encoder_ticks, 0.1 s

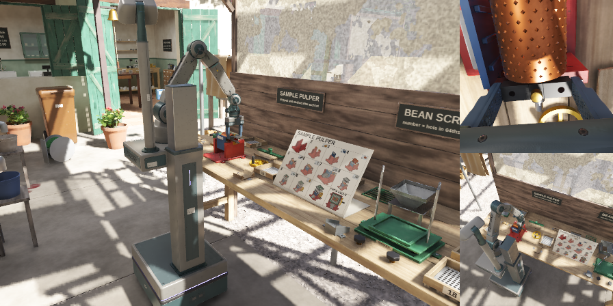R joints 92 26 -12 123 10 31 -112, -28 -403 144, 0 -1 -100, 1 -100 1, 80. Torso joints 569. Base. Camera -1583 690 652, 79 -54 -31, -56 -83 0
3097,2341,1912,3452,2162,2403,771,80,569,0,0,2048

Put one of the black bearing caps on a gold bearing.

3098,2340,1912,3453,2162,2402,770,70,569,0,0,2048
